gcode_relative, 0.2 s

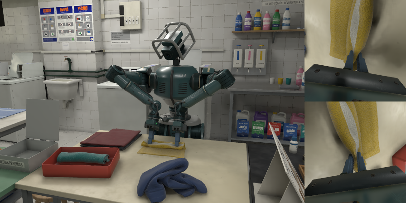R 379 -67 846, 42 -1 -91, 91 -1 42, 12. L 372 85 845, 42 0 -91, -91 0 -42, 12. Base. Camera 1731 385 1397, -93 -30 -22, -30 95 -2

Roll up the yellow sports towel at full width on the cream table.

T1 G91 G1 X-8.4 Y1.9 Z2.6 A-0.1 B3.6 C0.1 S6.3
T2 G91 G1 X-7.1 Y0.7 Z3.9 A-0.3 B3.5 C0.0 S6.7
